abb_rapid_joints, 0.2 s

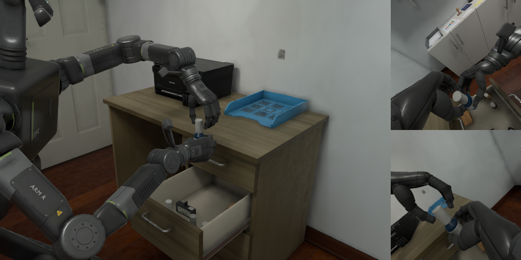R joints 52 16 -55 94 -151 23 -89, 566 136 418, 2 97 -23, 100 0 9, 30, tips 13 24 124, 21 69 125, 4 69 125, -13 67 122, -28 65 109. L joints 116 46 -99 98 96 -55 8, 570 140 478, -2 1 -100, -71 71 2, 40, tips 15 -19 124, 21 -75 125, 4 -74 125, -13 -75 122, -27 -76 110. Torso joints 158. Camera 527 -878 884, 2 92 -39, 100 -2 0
T_ROB_R: MoveAbsJ [51.9,15.9,-55.1,94.5,-151.0,22.8,-89.3], vmax, fine, tool0;
T_ROB_R: g_MoveTo 29.9;
T_ROB_R: Set_thumb [13.4,24.4,123.9];
T_ROB_R: Set_index [21.1,69.5,125.4];
T_ROB_R: Set_middle [3.9,69.0,125.2];
T_ROB_R: Set_ring [-12.6,66.8,121.7];
T_ROB_R: Set_little [-27.9,64.9,109.4];
T_ROB_L: MoveAbsJ [115.8,45.9,-98.6,97.7,96.0,-54.6,7.5], vmax, fine, tool0;
T_ROB_L: g_MoveTo 40.3;
T_ROB_L: Set_thumb [15.0,-19.1,124.4];
T_ROB_L: Set_index [21.0,-74.5,125.3];
T_ROB_L: Set_middle [4.1,-74.2,125.1];
T_ROB_L: Set_ring [-12.6,-74.9,121.5];
T_ROB_L: Set_little [-27.3,-76.4,109.6];
Set_torso [158.4];

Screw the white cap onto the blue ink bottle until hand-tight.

T_ROB_R: g_MoveTo 15.0;
T_ROB_R: Set_thumb [16.1,58.4,110.9];
T_ROB_R: Set_index [20.4,49.9,119.4];
T_ROB_R: Set_middle [4.2,57.3,121.2];
T_ROB_R: Set_ring [-11.7,62.5,120.4];
T_ROB_R: Set_little [-27.8,65.7,109.4];
T_ROB_L: MoveAbsJ [118.0,45.6,-100.9,101.1,87.5,-55.1,25.0], vmax, fine, tool0;
T_ROB_L: g_MoveTo 40.1;
T_ROB_L: Set_thumb [15.1,-19.0,124.1];
T_ROB_L: Set_index [21.1,-74.3,125.3];
T_ROB_L: Set_middle [4.1,-74.1,125.1];
T_ROB_L: Set_ring [-12.6,-75.0,121.5];
T_ROB_L: Set_little [-27.2,-75.9,109.6];
